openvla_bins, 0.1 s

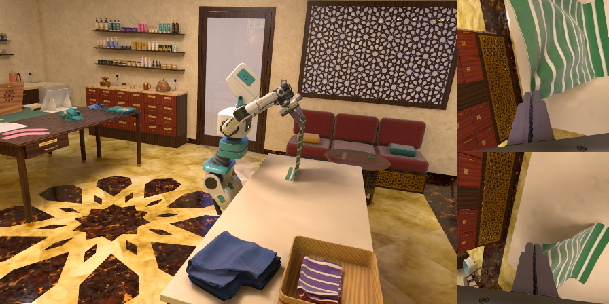R 475 -179 2157, 61 75 24, -78 54 31, 2. L 546 -252 2397, 52 85 -9, -74 50 45, 2. Base. Camera 857, 5 -95 -30

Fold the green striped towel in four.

136 136 128 127 129 128 0 136 137 128 128 128 128 7 128 128 128
